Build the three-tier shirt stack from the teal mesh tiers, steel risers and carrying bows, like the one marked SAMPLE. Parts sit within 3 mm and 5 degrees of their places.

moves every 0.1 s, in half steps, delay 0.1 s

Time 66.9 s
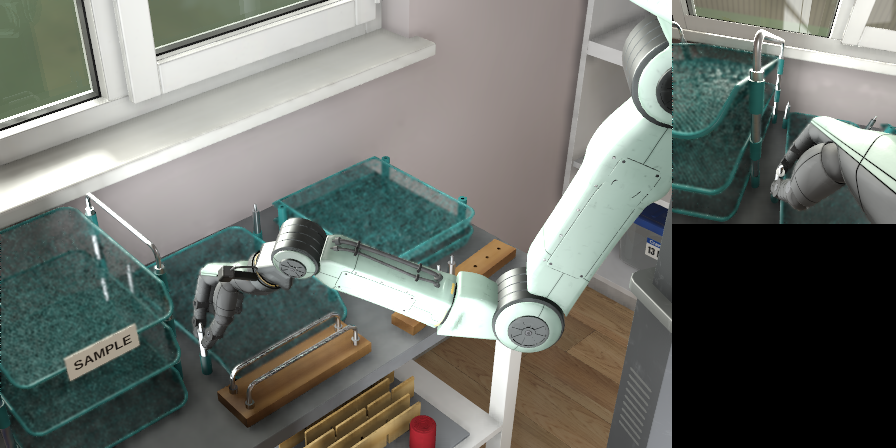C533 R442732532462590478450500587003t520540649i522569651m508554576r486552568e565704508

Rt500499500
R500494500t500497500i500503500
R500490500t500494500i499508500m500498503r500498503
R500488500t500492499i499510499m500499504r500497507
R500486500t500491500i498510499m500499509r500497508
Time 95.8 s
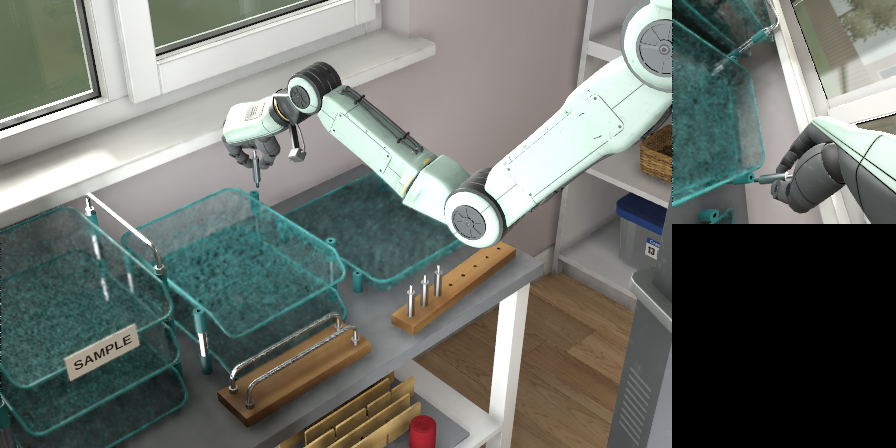C533 R457702618500588547402491518002t520539648i522567650m508554576r486552567e552679540

Rt502508498i501492497
R500502500t502505499i500495498
Rt502504499i500496499m500499502r500499502
Rt501504499i500496499m500499503r500499503
R500500500m500499503r500499503
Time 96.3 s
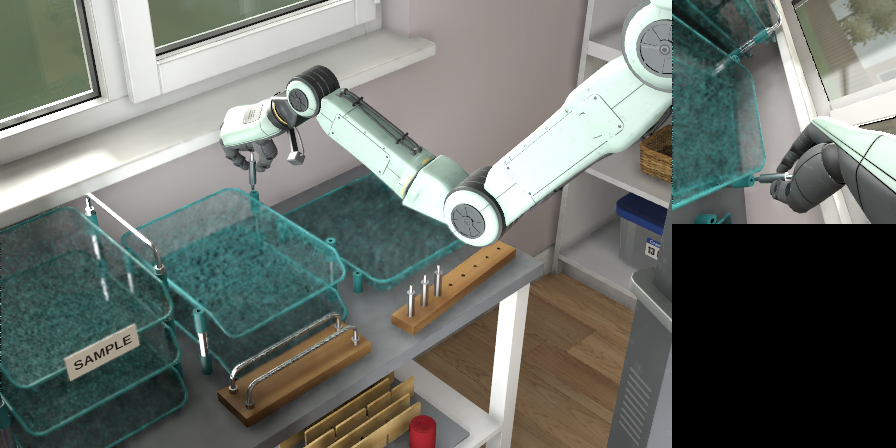C533 R456703618499588548402490517003t521539648i522568650m508554577r486551568e552679540

Rm500500502
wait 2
R501502498
R503506499
R503508499
R500508500
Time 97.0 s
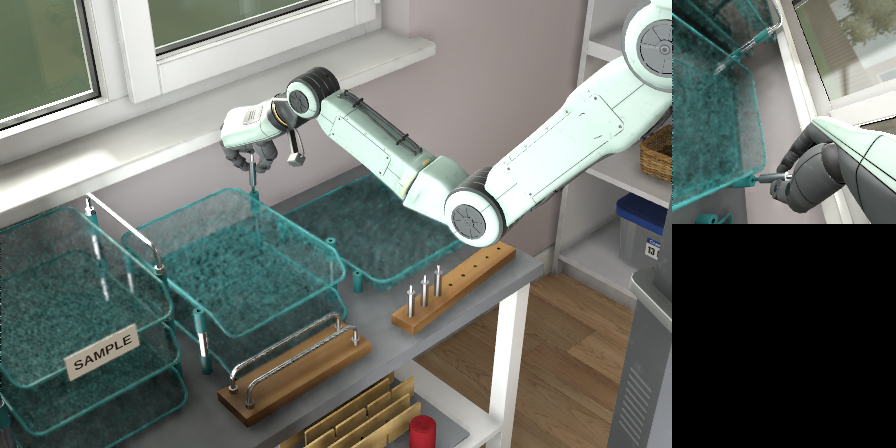C533 R456704618499588548402490517003t521539648i522568651m508553580r486550571e552679540

R500510500
R500510500
R500512500
R500510500
R500510500
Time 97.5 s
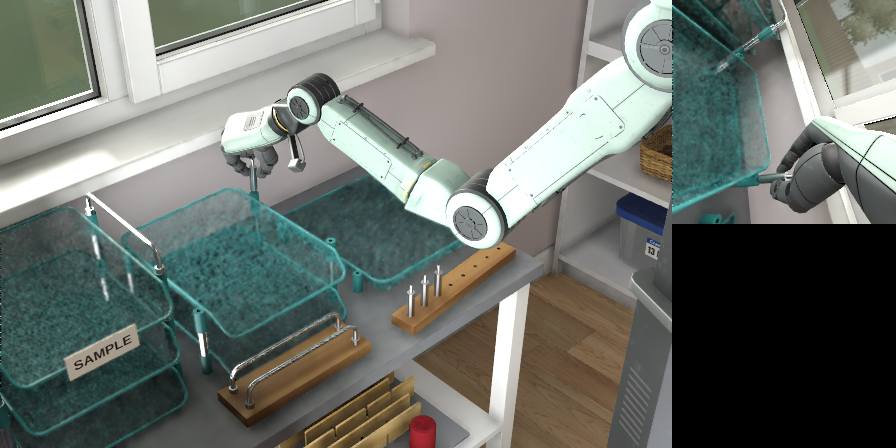C533 R456707618499588548402490517003t521539648i522568651m508553580r486550571e553680539

R500506500
R500504500
Rt499504499m500499501r500500501
hold
hold
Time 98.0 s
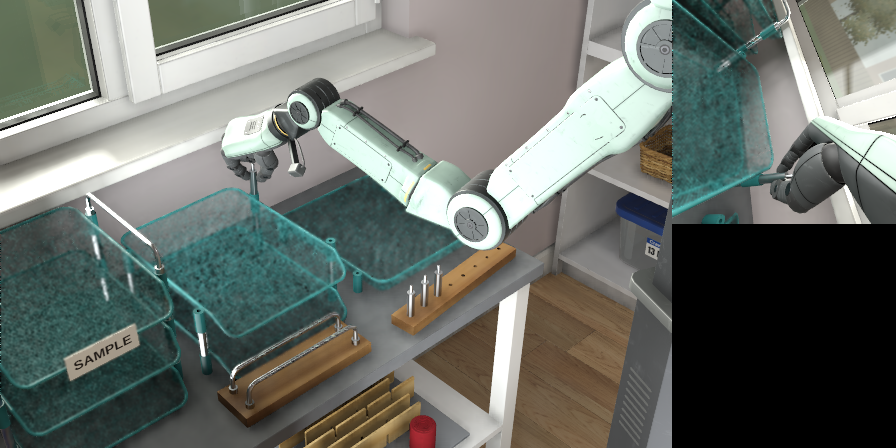C533 R456709618499588548402490517003t520539648i522568651m508553580r486550571e553680539

Rt500502499i500497499
R500500500t501500500i500500501m500501499r500500499
Rt501500500i500501500
Rt501499500
R502498501t500499500i500501499
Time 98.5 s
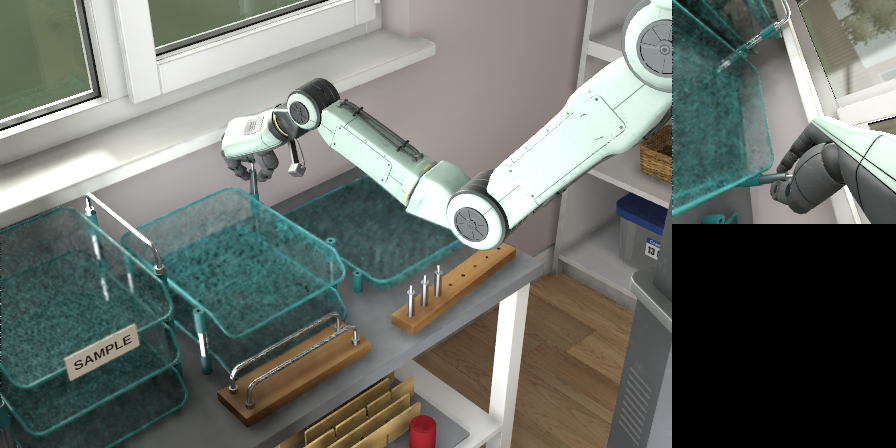C533 R456709618499588548402490517004t520538648i521569651m508553580r486550571e553680539

R500496500t500498500i500502500
R501494498t500495500i499505500m500499501r500500501
R501490498t500492500i499511500m500500502r500499504
R500484500t499490500i498513499m500501504r500499506
R503472499t499492500i498511499m500502505r500499506
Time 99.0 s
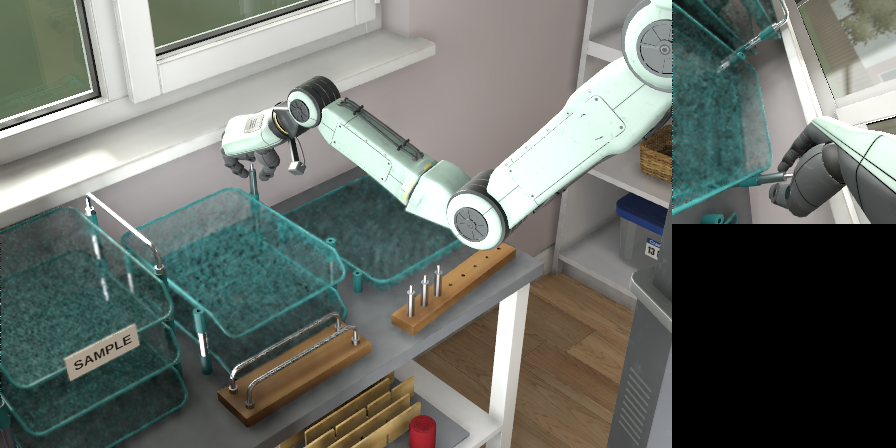C533 R456707618499588548402490517012t520532648i521574650m508553581r486550572e553680539

R516454491500506500500i499506500m500500503r500499505
R535444481500512500500t500499500m500500503
R560466467498522499500t500501500
R581498456498530499500t500502500m500500502
R589518451501532498500
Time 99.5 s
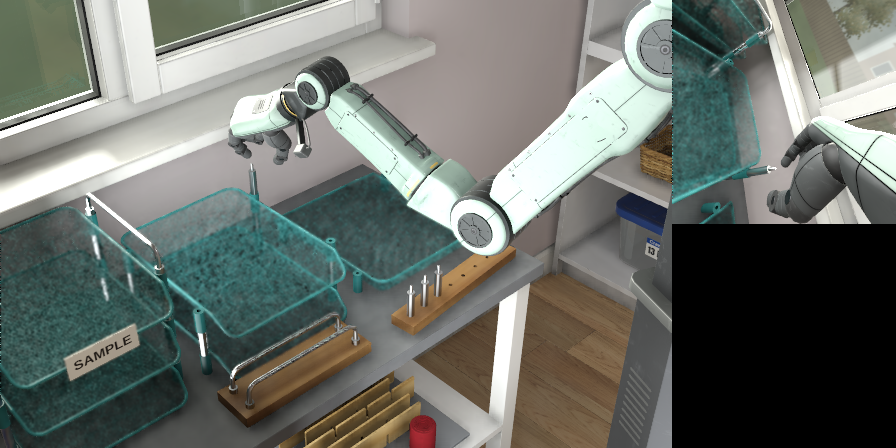C533 R464697614503588548404489526025t519525648i520585650m508554586r486548579e556683536

R592524450501534498500m500499502
R592524450499534497500
R589526451499534497500
R589526453501534498500m500500501
R591526451501534498500
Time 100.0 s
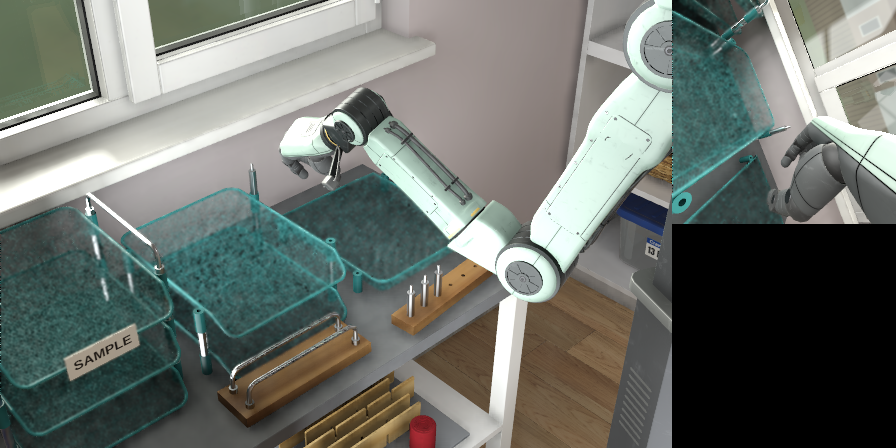C533 R489702600517588544417489554023t519527648i520585650m508553589r486548579e571693521

R591526451499534497500
R591526451499534497500
R589524451499532497500
R589524453499532497500
R591526453501534498500
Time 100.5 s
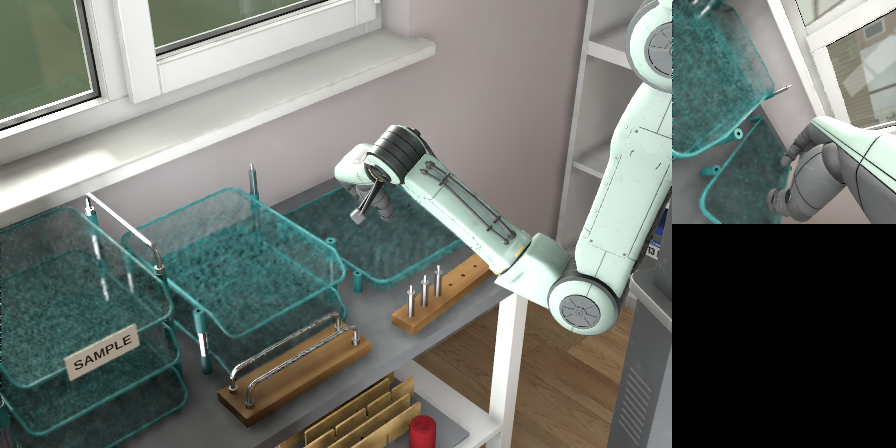C533 R514709586530588537437489577023t519527648i520585650m508553589r486548579e588698509

R591530453501534498500
R580542458499530497500
R565550465499524497500
R540546479499514497500
R516536491499506497500
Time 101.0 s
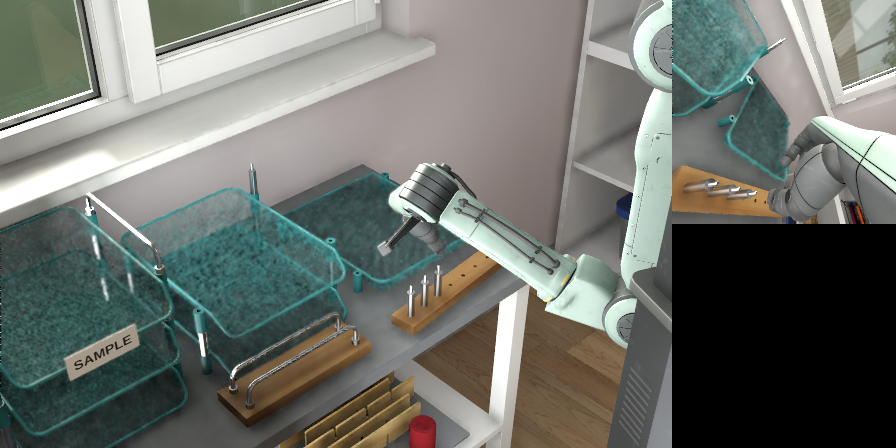C533 R537719574539588527461489591023t519527648i520585650m508553589r486548579e605698501

R503522497
R500510500
hold
hold
hold
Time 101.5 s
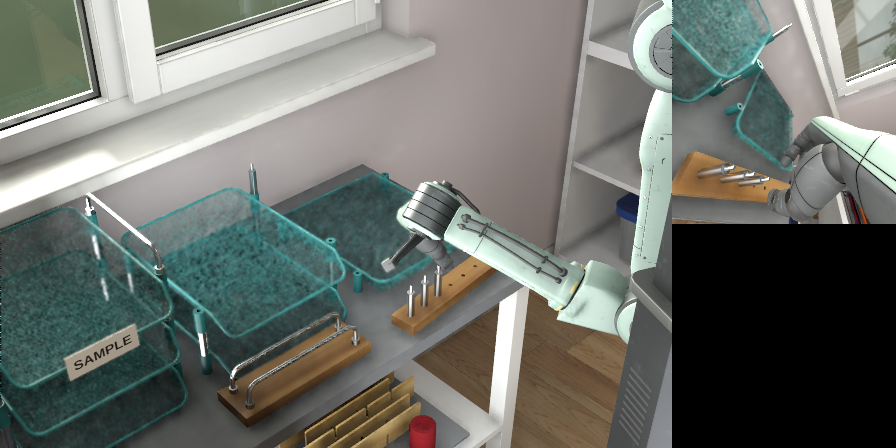C533 R539724573541588526463490592023t519527648i520585650m508553589r486548579e608698500

R500510500t500503500i500496500
R500524500t500504500i501494500
R502540501t500504500i501494500
R502550501t500503500i501494500
R500542500t500503500i500494500
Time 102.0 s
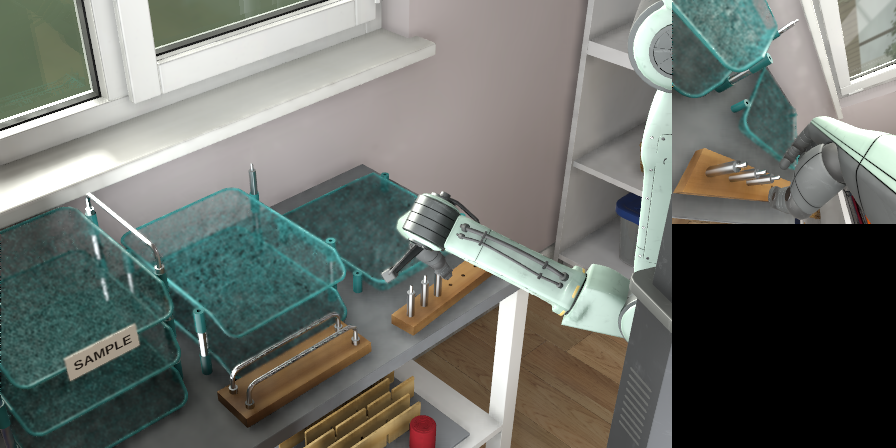C533 R539731573541588526463490592016t520531648i521579650m508553589r486548579e609698500

R500528500t500503500i500494500
R501514498t500504500i501494500
Rt500504500i501494500
R500500500t500504500i501494500
Rt500504500i501494500
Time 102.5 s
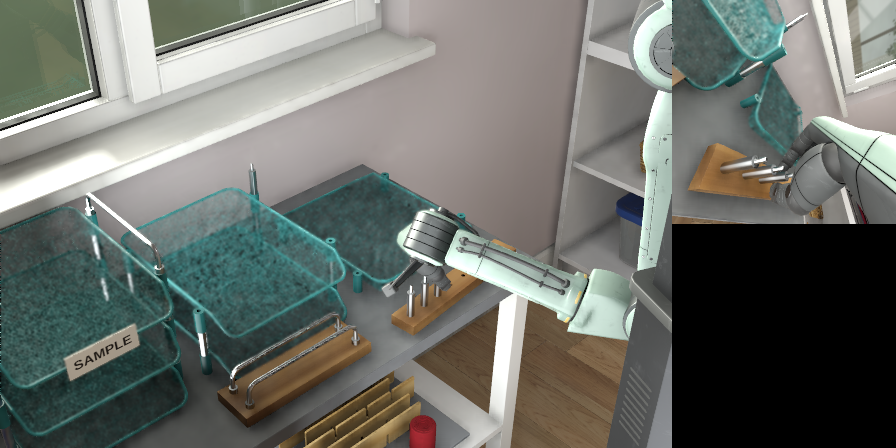C533 R540736573541588526463490592006t520536648i522570651m508553589r486548579e610698499

Rt500504500i501494500
Rt500501500i500497499
Rt500504499i500494498m500500499r500500499
Rt501508497i501491496m500499496r500500496
Rt501510497i502490496
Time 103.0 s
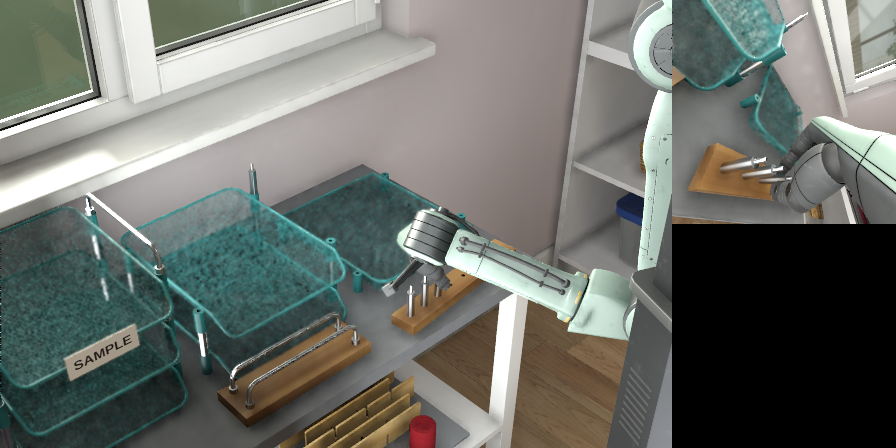C533 R540736573541588526463490592003t519537649i522566651m508553589r486548579e610698499

Rt501511497i502489496m500500496r500500496
R500496500m500500496r500500497
R500482500m500500496r500500497
R496466500m500500496r500501497
R476450501500492500500
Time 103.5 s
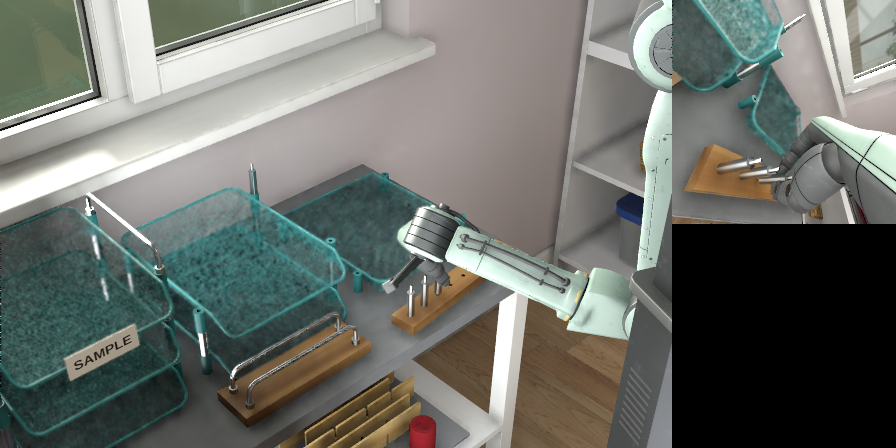C533 R539734573540588526463490592002t519538648i522566650m508552582r486549573e610698499

R454436504500482500500m500500496r500501497
R434436505500474500500
R419442505500470500500m500501497r500501497
R414446508500468500500
R412446507500466500500
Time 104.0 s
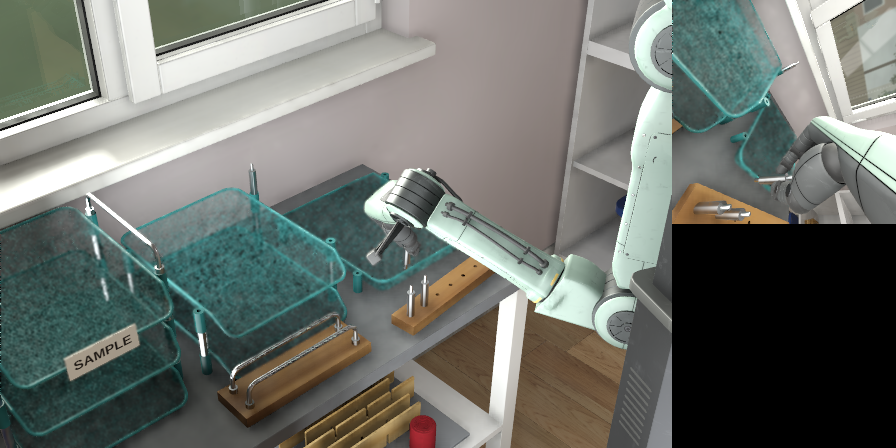C533 R523717575534588534444490582002t519538648i522566650m508553577r486550568e600699503

R412446507499464502500m500501499r500501499
R414446506499466502500
R418450507499468502500
R425460506499470502500
R449484504500478500500
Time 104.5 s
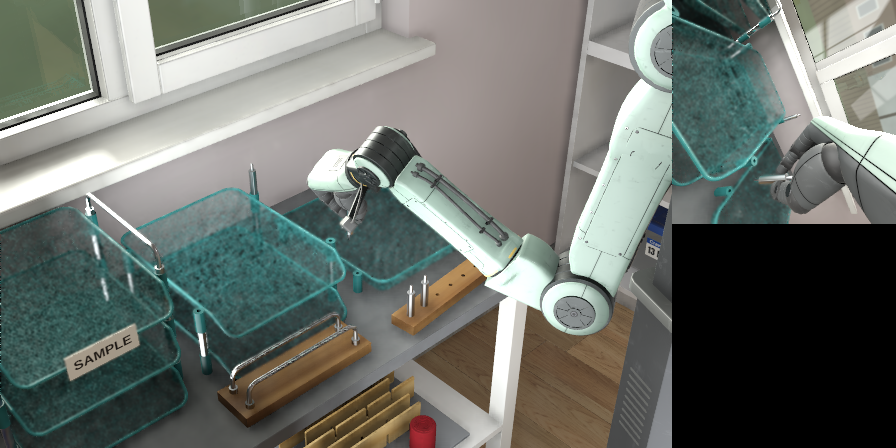C533 R498703577522588543421490560003t519538648i522566650m508554576r486551567e583697510

R473504503500488500500
R490510503
hold
R500502500
hold
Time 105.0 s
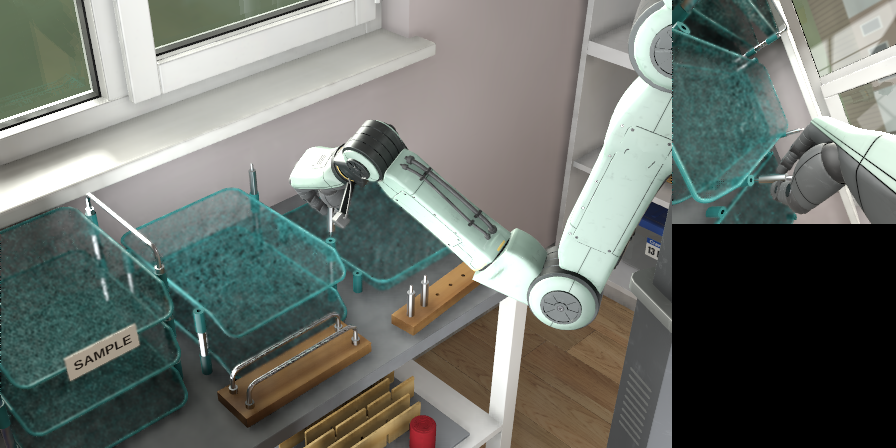C533 R492703578518588544416490554003t519538648i522566650m508554576r486551567e579696512

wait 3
R501504498t502511498i501490497
R501508498
R500510500
R500510500
R500510500
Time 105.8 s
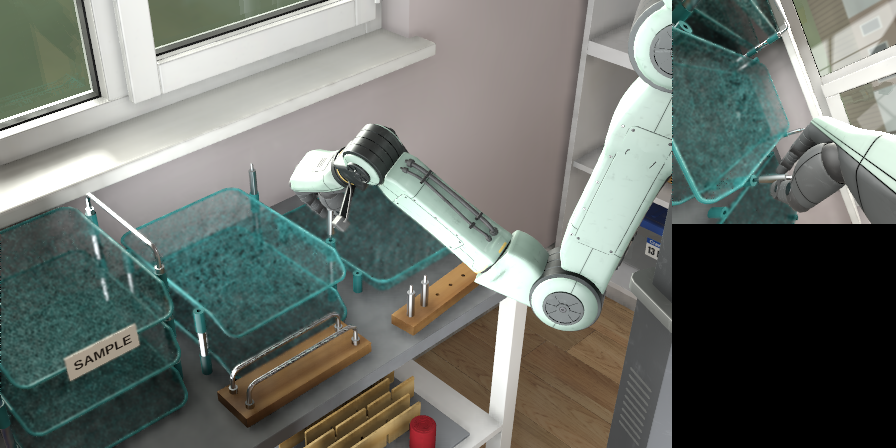C533 R492705577518588544416490554003t520539649i522567651m508554575r486551567e580696511

R500510500
R500512500
R500510500
R500508500
R500506500
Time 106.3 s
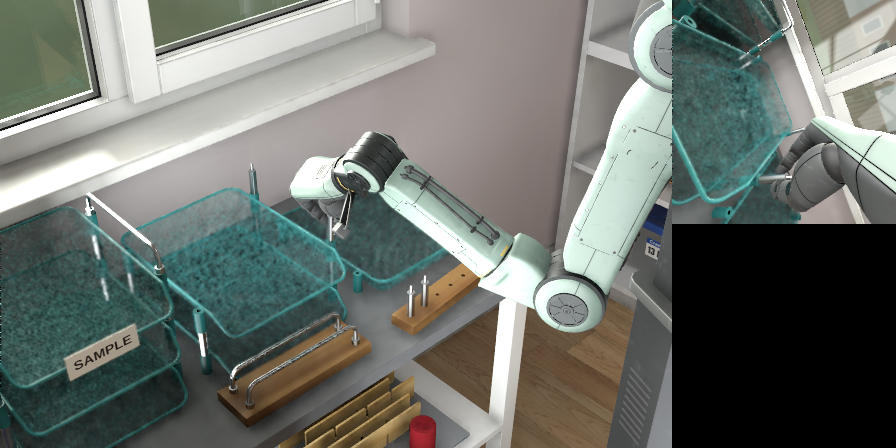C533 R492708577518588544416490554003t520539649i522567651m508554575r486551567e581697511

hold
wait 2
Rt501505498i501494498
R502502501t499500500i500499500
Rt500499500i500501500
R501498498
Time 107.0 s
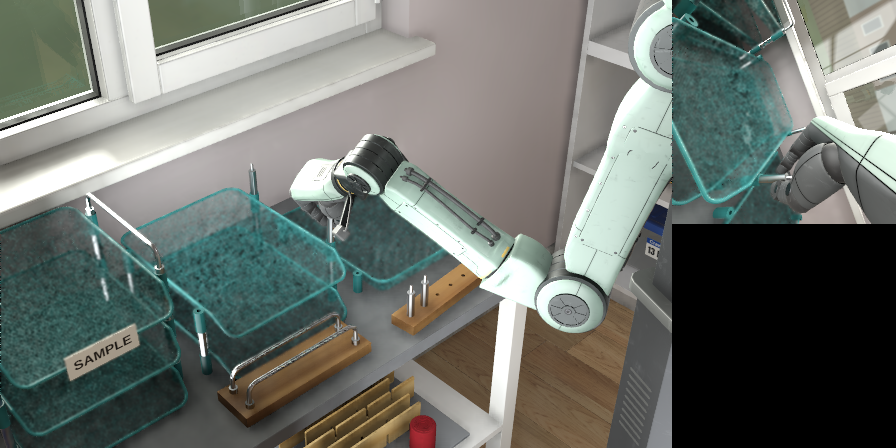C533 R492709578518588544416490554004t519538649i522567651m508554575r486551567e582697511

Rt501499500i500501500
R500496500i500501500
R500494500t500495500i499505500m500500501r500500501
R500490500t500493500i499511499m500500502r500498506
R500484500t500491500i499513499m500498508r500497508
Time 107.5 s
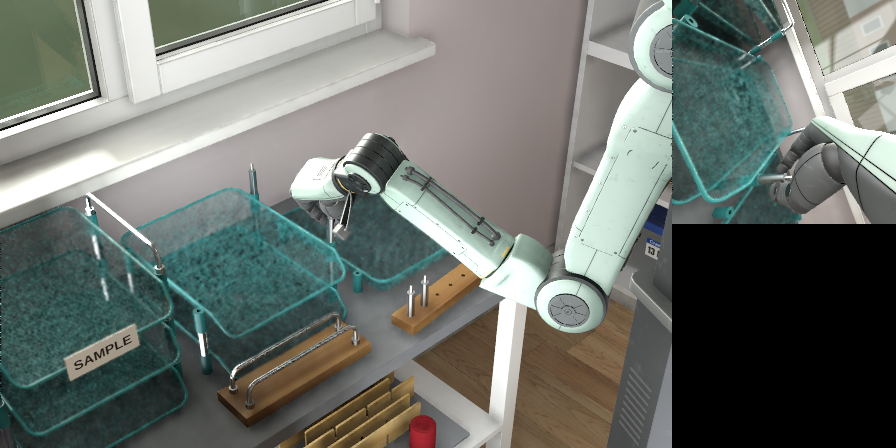C533 R492708577518588544416490554008t520535649i521570651m508554576r486551567e581697511

R500474500t500491500i499512500m500498510r500497508
R502450501497498501500t500495500i499507500m499500506r500499506
R509432499495498502500t500498500m499501504r500500504
R527446497485498505500t500501500m500500503
R542474497473496509500t500502500m500500503
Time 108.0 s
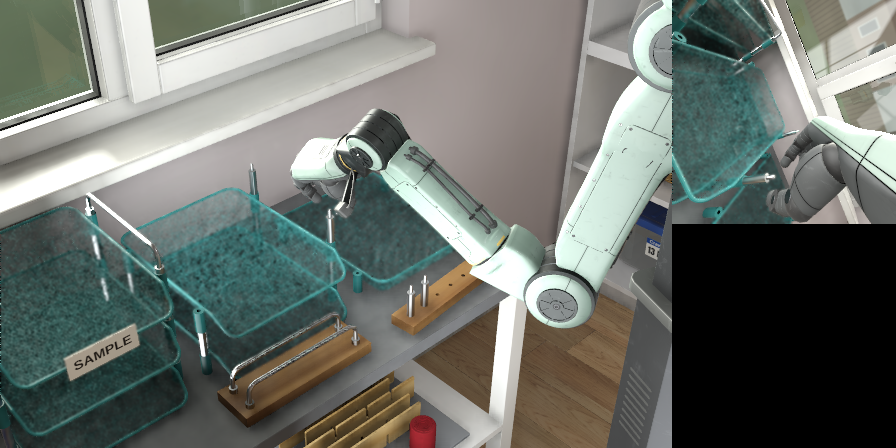C533 R493697577517589543416490553025t519525649i520585650m508553586r486548578e577696513

R551506496468496511500m500500502r500500501
R553528495468496511500m500500502
R554538493467496513500
R554540493469496514500
R557540492469498514500
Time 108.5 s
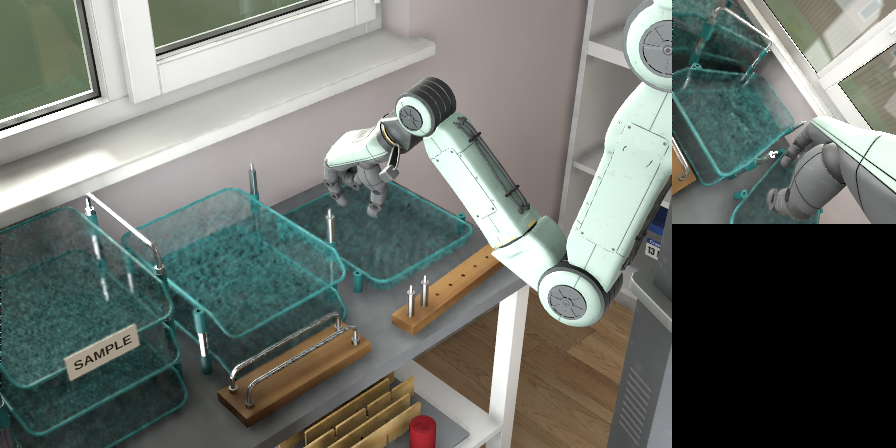C533 R506699574505599517414495552023t520527649i520585650m508552589r486548580e586697514

R557540492468498516500
R555540491470496516500
R555540491470496516500
R555540491469498514500
R554542493467498513500
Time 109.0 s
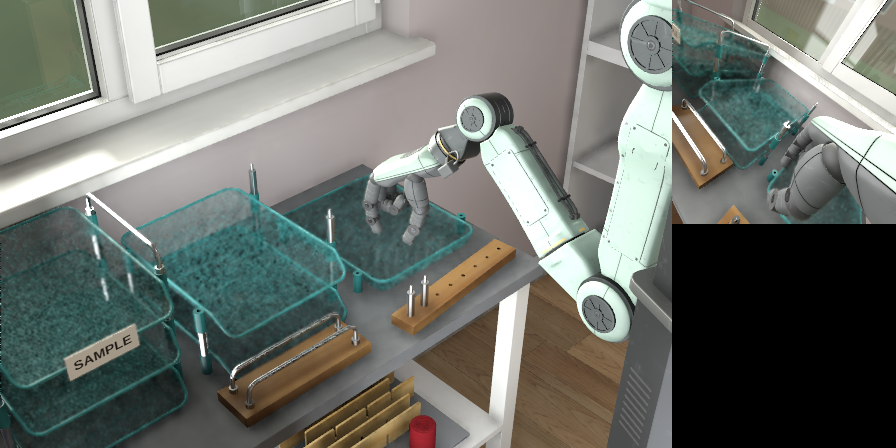C533 R521710571489599487413497550023t520527649i520585650m508552589r486548580e598699506

R550544493470496512500
R543546493475498510500
R527540495483498506500
R513532499
R504518500498500499500
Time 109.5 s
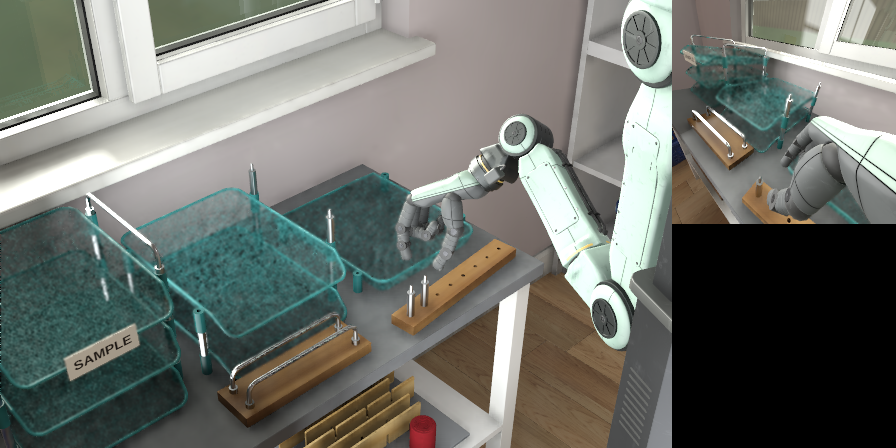C533 R533722568479590463412499548023t520527649i520585650m508552589r486548580e601699501

R502508501498500499500
hold
R500500500
hold
hold
R500512500t500504500i500496500
